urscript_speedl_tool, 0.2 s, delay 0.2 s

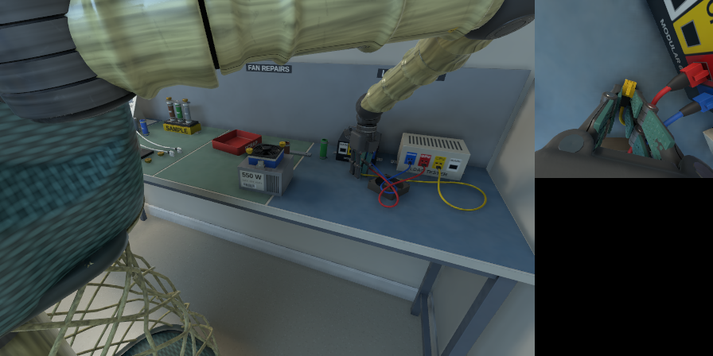R 320 450 817, 0 100 0, 96 0 30, 17. Base. Camera 1318, -1 50 86, 100 2 0

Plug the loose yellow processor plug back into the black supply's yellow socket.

speedl(in_tool([0.009, -0.058, -0.044, 0.04, 0.00, 0.44]), a=5)
rq_move(255)
set_base([0.000, 0.000, 0.00])
